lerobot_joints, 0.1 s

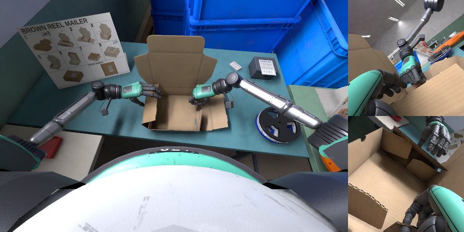R joints 34 42 -58 83 96 -51 -72, 421 -111 42, 2 14 -99, 9 99 14, 0, tips 17 35 106, 20 49 106, 6 45 63, -10 43 56, -22 42 51. L joints 19 39 -38 75 129 -64 -104, 410 109 94, 6 -65 -76, -7 76 -65, 91, tips 16 7 124, 21 -99 126, 4 -99 125, -13 -99 122, -27 -98 106. Torso joints 389. Base. Head 0 63. Camera 67 0 626, 44 0 -90, 0 -100 0
{"right_j1.pos": 33.6, "right_j2.pos": 41.9, "right_j3.pos": -58.0, "right_j4.pos": 82.7, "right_j5.pos": 95.8, "right_j6.pos": -51.5, "right_j7.pos": -71.9, "right_grip.pos": 0, "right_thumb_x.pos": 17.5, "right_thumb_y.pos": 34.6, "right_thumb_z.pos": 106.3, "right_index_x.pos": 19.8, "right_index_y.pos": 48.8, "right_index_z.pos": 106.1, "right_middle_x.pos": 6.4, "right_middle_y.pos": 45.5, "right_middle_z.pos": 62.6, "right_ring_x.pos": -10.3, "right_ring_y.pos": 42.7, "right_ring_z.pos": 55.7, "right_little_x.pos": -21.9, "right_little_y.pos": 41.7, "right_little_z.pos": 50.6, "left_j1.pos": 19.4, "left_j2.pos": 39.1, "left_j3.pos": -38.3, "left_j4.pos": 74.6, "left_j5.pos": 129.3, "left_j6.pos": -64.2, "left_j7.pos": -104.0, "left_grip.pos": 95, "left_thumb_x.pos": 16.1, "left_thumb_y.pos": 7.2, "left_thumb_z.pos": 123.7, "left_index_x.pos": 21.3, "left_index_y.pos": -98.8, "left_index_z.pos": 125.6, "left_middle_x.pos": 4.1, "left_middle_y.pos": -98.6, "left_middle_z.pos": 125.2, "left_ring_x.pos": -12.6, "left_ring_y.pos": -98.9, "left_ring_z.pos": 121.5, "left_little_x.pos": -27.4, "left_little_y.pos": -97.7, "left_little_z.pos": 105.8, "t1.pos": 388.7, "forward.pos": 0.0, "left.pos": 0.0, "turn_left.pos": 0.0, "pan.pos": 0.1, "tilt.pos": 63.1}

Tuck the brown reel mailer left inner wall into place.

{"right_j1.pos": 33.2, "right_j2.pos": 40.9, "right_j3.pos": -58.2, "right_j4.pos": 80.9, "right_j5.pos": 96.3, "right_j6.pos": -51.5, "right_j7.pos": -73.4, "right_grip.pos": 0, "right_thumb_x.pos": 20.3, "right_thumb_y.pos": 52.4, "right_thumb_z.pos": 93.6, "right_index_x.pos": 24.8, "right_index_y.pos": 29.1, "right_index_z.pos": 89.7, "right_middle_x.pos": 6.4, "right_middle_y.pos": 44.7, "right_middle_z.pos": 63.2, "right_ring_x.pos": -10.1, "right_ring_y.pos": 42.2, "right_ring_z.pos": 55.9, "right_little_x.pos": -21.4, "right_little_y.pos": 41.2, "right_little_z.pos": 50.8, "left_j1.pos": 24.9, "left_j2.pos": 38.4, "left_j3.pos": -43.4, "left_j4.pos": 75.8, "left_j5.pos": 122.7, "left_j6.pos": -63.7, "left_j7.pos": -98.0, "left_grip.pos": 79, "left_thumb_x.pos": 14.7, "left_thumb_y.pos": 1.7, "left_thumb_z.pos": 124.8, "left_index_x.pos": 20.7, "left_index_y.pos": -99.1, "left_index_z.pos": 125.3, "left_middle_x.pos": 3.9, "left_middle_y.pos": -98.9, "left_middle_z.pos": 125.3, "left_ring_x.pos": -12.6, "left_ring_y.pos": -98.4, "left_ring_z.pos": 121.5, "left_little_x.pos": -27.9, "left_little_y.pos": -98.6, "left_little_z.pos": 105.7, "t1.pos": 388.3, "forward.pos": 0.0, "left.pos": 0.0, "turn_left.pos": 0.0, "pan.pos": 0.1, "tilt.pos": 63.1}
